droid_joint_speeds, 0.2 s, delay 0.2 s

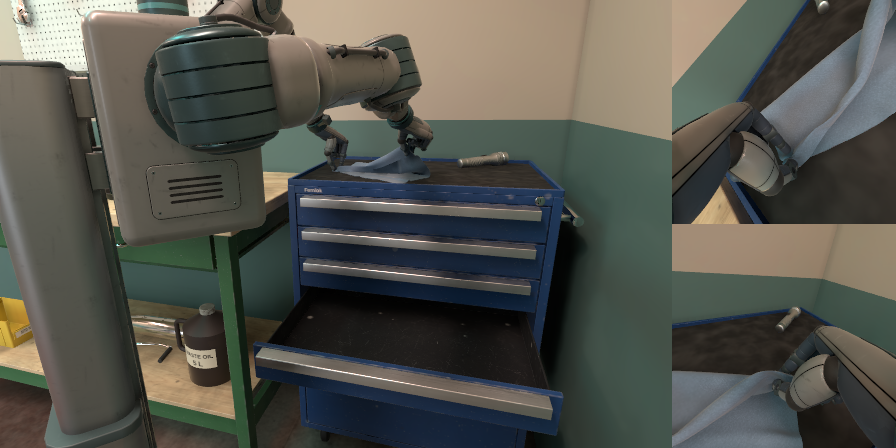R joints 97 -20 73 42 -101 -51 110, 665 284 463, 19 49 -85, 98 -12 14, 0, tips 15 42 121, 17 56 121, 7 33 70, -7 28 64, -17 31 57. L joints 140 15 -35 94 81 -28 -75, 553 499 402, 0 -1 -100, -97 -24 0, 0, tips 16 -35 120, 16 -60 122, 7 -33 80, -8 -30 73, -17 -31 63. Torso joints 832. Camera -15 -597 606, 43 85 -30, 89 -46 -2

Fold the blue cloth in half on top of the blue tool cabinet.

[0.00, 0.01, 0.00, 0.01, 0.00, 0.00, 0.01, 1.00, 0.000, 0.000, 0.000, 0.000, 0.000, 0.000, 0.000, 0.000, 0.000, 0.000, 0.000, 0.000, 0.000, 0.000, 0.000, 0.01, -0.02, -0.01, 0.01, -0.01, -0.01, 0.03, 0.93, 0.000, 0.045, 0.003, -0.003, -0.041, 0.003, -0.005, -0.010, 0.027, 0.000, -0.004, 0.015, -0.004, -0.003, 0.022, 0.000]
